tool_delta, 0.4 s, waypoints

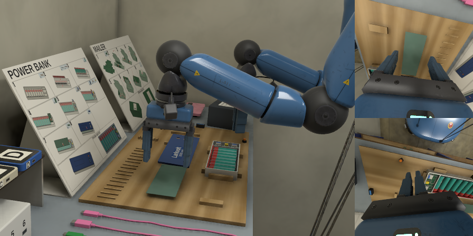R 209 369 1222, 0 100 0, 22 0 -97, 12. L 1 351 896, 0 100 0, -98 0 17, 79. Base. Camera 435, 2 28 96, 100 -7 0

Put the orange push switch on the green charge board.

R534471514500500468508 L500500500 B500500500
